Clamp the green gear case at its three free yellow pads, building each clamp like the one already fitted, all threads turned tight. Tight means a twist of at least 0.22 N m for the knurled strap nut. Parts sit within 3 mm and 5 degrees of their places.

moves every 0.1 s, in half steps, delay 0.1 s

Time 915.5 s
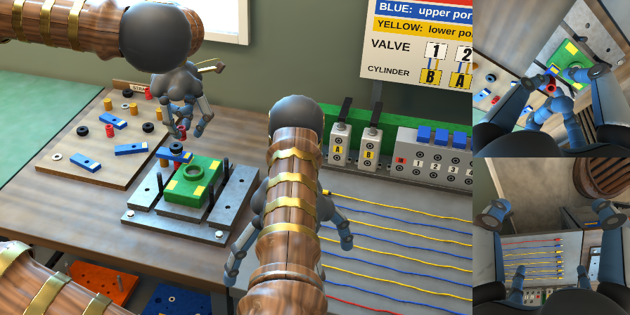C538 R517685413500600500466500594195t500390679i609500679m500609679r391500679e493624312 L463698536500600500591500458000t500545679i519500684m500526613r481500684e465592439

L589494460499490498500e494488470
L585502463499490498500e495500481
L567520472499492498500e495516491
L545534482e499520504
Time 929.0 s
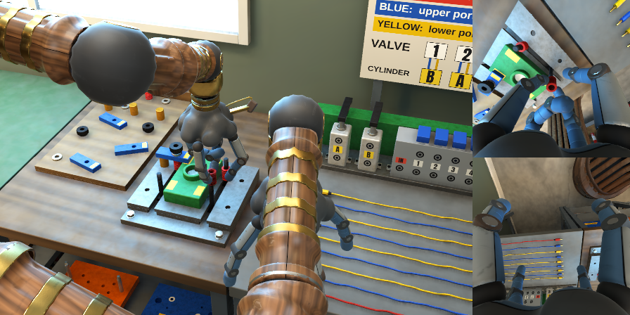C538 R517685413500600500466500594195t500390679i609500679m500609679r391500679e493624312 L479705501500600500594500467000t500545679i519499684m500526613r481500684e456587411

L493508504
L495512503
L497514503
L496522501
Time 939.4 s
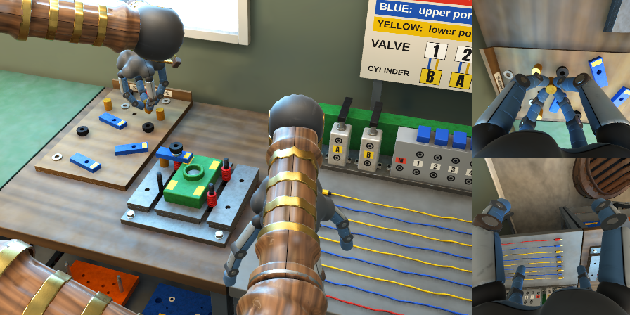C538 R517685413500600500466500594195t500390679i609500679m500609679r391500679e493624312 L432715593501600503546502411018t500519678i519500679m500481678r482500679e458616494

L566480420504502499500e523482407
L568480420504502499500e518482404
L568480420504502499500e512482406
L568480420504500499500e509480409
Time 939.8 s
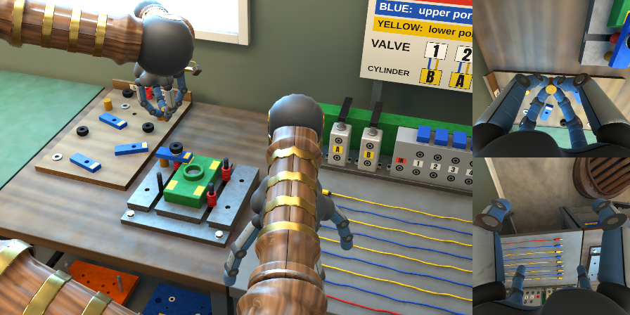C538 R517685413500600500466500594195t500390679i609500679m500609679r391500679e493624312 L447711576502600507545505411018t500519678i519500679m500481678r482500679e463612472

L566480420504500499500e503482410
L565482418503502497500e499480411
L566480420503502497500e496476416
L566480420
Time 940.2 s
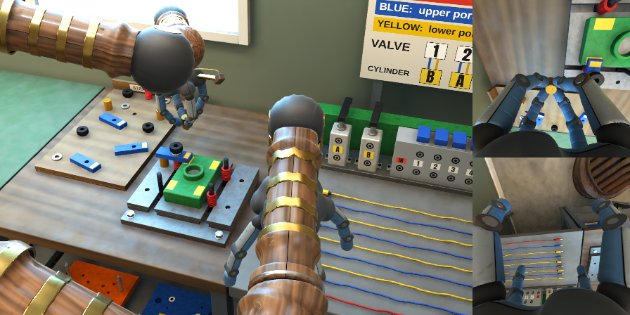C538 R517685413500600500466500594195t500390679i609500679m500609679r391500679e493624312 L462707558503599510544508411018t500519678i519500679m500481678r482500679e464608451

L566480420502500499500
L566480422504502499500
L566482422504502499500e483482428
L566488422503502497500e484480438
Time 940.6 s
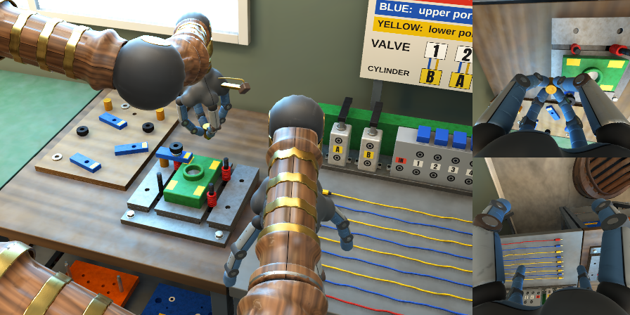C538 R517685413500600500466500594195t500390679i609500679m500609679r391500679e493624312 L478703541504599513544510411018t500519678i519500679m500481678r482500679e462604432

L564498423503502497500e481490443
L555528434e481512460
L542556447501500498500t500484491i478498487m498520488e481534476
L523570471501500498500e486546495
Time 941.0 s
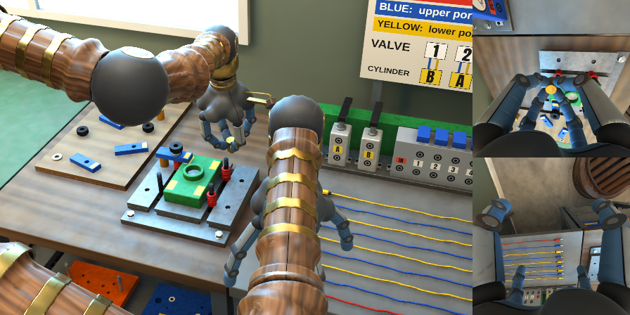C538 R517685413500600500466500594195t500390679i609500679m500609679r391500679e493624312 L492704524505599516543512410018t500519678i519500679m500481678r482500679e457602419

L510568489e492544508
L499552498e497530513
L496530501e502516514
L496512501
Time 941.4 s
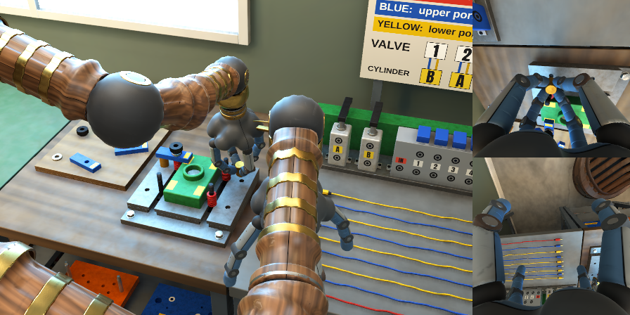C538 R517685413500600500466500594195t500390679i609500679m500609679r391500679e493624312 L496718520506598517543513411018t500518678i519499679m500481678r481499679e455610419

hold
hold
hold
hold
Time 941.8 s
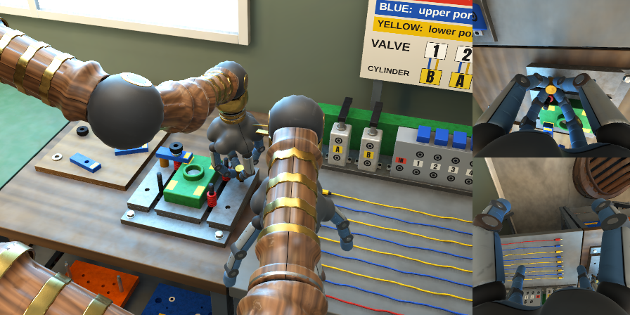C538 R517685413500600500466500594195t500390679i609500679m500609679r391500679e493624312 L496720520506598517543512411018t500518678i519499679m500481678r481499679e455611419

hold
L495498503
L495498503
hold
hold
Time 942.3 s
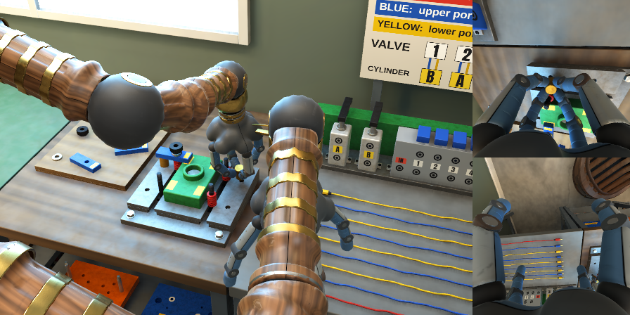C538 R517685413500600500466500594195t500390679i609500679m500609679r391500679e493624312 L496720521506598516543512411018t500518678i519499679m500481678r481499679e455611419

L499504504
L502508506
L502510506
L499508502
L496502499
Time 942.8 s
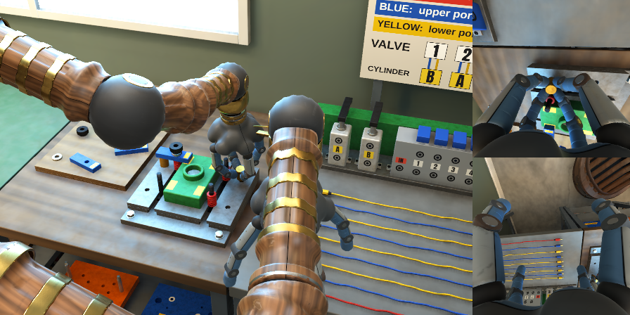C538 R517685413500600500466500594195t500390679i609500679m500609679r391500679e493624312 L496722521506598516543512410018t500518678i519499679m500481678r481499679e455612421

hold
L497500503492500502500
L500500508483500507500
L501502512477500508500
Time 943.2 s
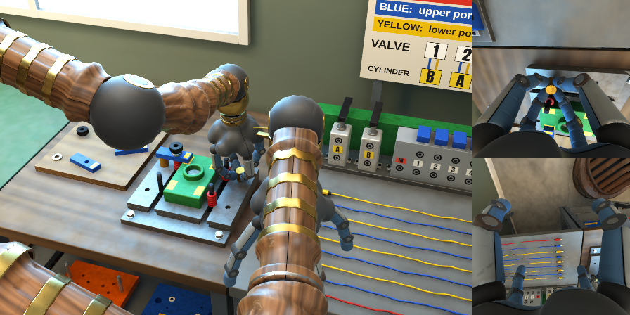C538 R517685413500600500466500594195t500390679i609500679m500609679r391500679e493624312 L496722521506599515543511410018t500518678i519499679m500481678r481499679e456612422

L501502512479500508500i479498488r522500487
L498504509486500504500
L497508503
hold
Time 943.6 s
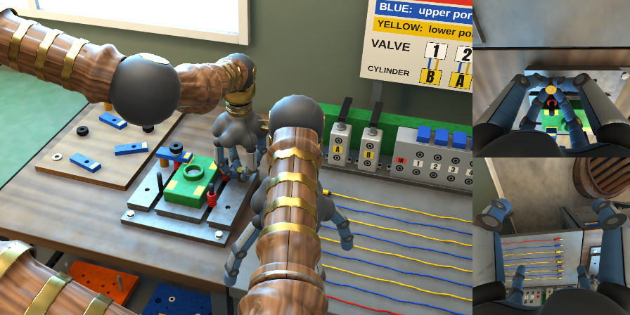C538 R517685413500600500466500594195t500390679i609500679m500609679r391500679e493624312 L497723523500600501542501409018t500518678i519499679m500481678r481499679e460610433

L496502501
hold
hold
Lt500492496i489499495m499510495r512500494
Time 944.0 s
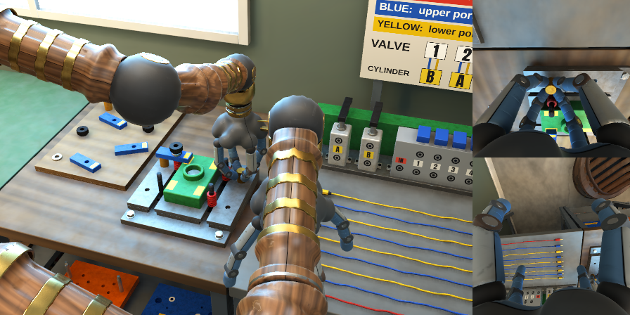C538 R517685413500600500466500594195t500390679i609500679m500609679r391500679e493624312 L497724523501600501542500409018t500518678i519499679m500481678r482499679e460611434

Lt500499500i499500500m500501500r501500500
Lt500501500i501500500m500499500r499500500
Lt500501500i501500500m500499500r499500500
Lt500502499i502500499m500498499r498500499
Lt500502499i502500499m500498499r497500499
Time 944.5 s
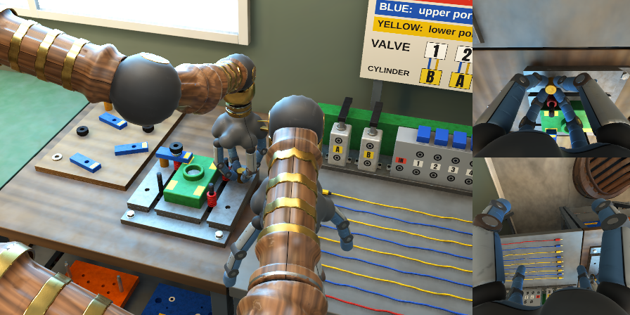C538 R517685413500600500466500594195t500390679i609500679m500609679r391500679e493624312 L497724523501600501542500409022t500520679i521499679m500479679r480499679e460611434

Lt500508500i508500500m500492500r491500500
Lt500508500i507501500m500494500r492501500
Lr495501500
Lt500502500
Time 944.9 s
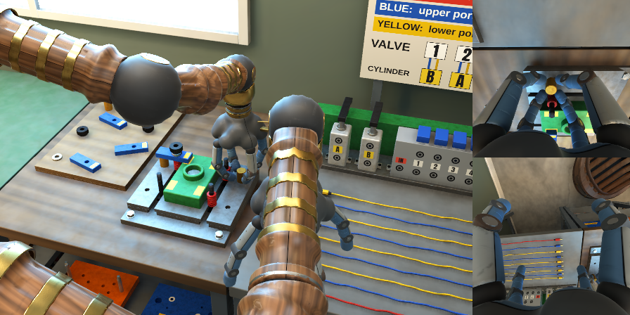C538 R517685413500600500466500594195t500390679i609500679m500609679r391500679e493624312 L497724523501600501543500409035t500527678i527499679m500473678r473499679e460611434

hold
hold
L498492501
L498480501
L496456501e508472500
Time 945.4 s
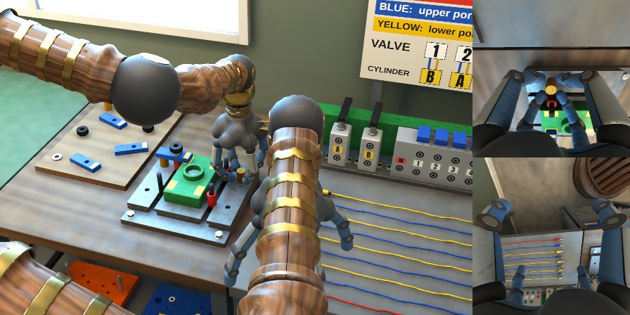C538 R517685413500600500466500594195t500390679i609500679m500609679r391500679e493624312 L497724523501600501543500409038t500529678i529500679m500472678r472500678e460611434

L496426501
L486420516
L466436544
L448466570499500502500e515490550
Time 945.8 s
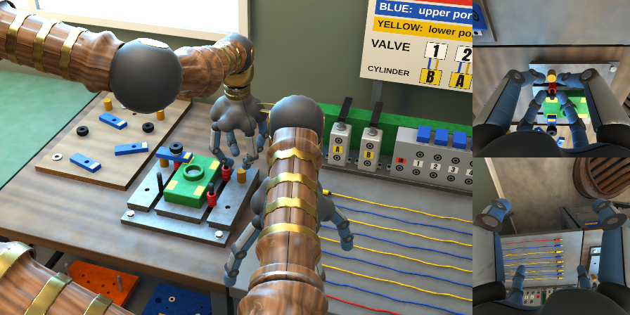C538 R517685413500600500466500594195t500390679i609500679m500609679r391500679e493624312 L496711524501600501542500409038t500529678i529500679m500472678r472500678e462603431

L440496584e516504566
L435512590500502500500e511520574
L432516588500502500500e508526577
L434512586e506522577
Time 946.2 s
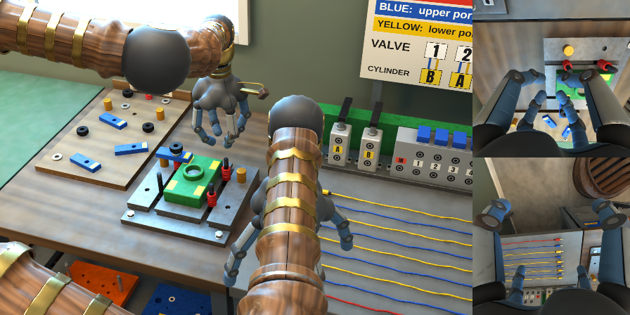C538 R517685413500600500466500594195t500390679i609500679m500609679r391500679e493624312 L484708541500600500542500409038t500529678i529500679m500472678r472500678e464603444

L434514586e503524580
L436514585500502500500e499524583
L436514585e495524584
L434514586e492524587
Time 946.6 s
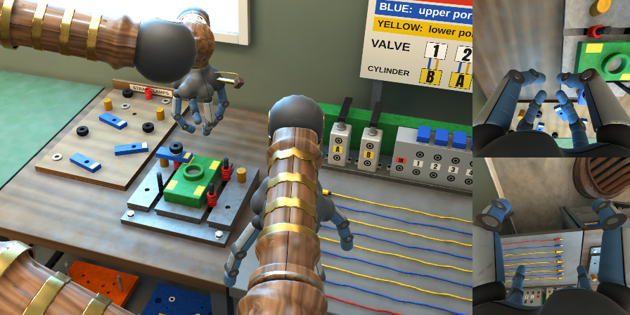C538 R517685413500600500466500594195t500390679i609500679m500609679r391500679e493624312 L470711559500600500541500409038t500529678i529500679m500472678r472500678e465607461

L434514586502502499500e489522584
L436514585502502499500e485520585
L436514585e480520588
L436514585e476522587
